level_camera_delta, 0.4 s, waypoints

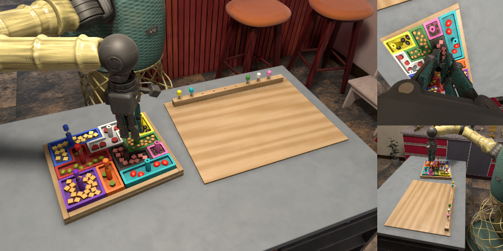R -146 593 606, 1 100 0, -15 0 -99, 14. Base. Camera 748, 1 69 73, 100 -2 0

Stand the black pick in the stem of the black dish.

R494508494499500501492 B500500500
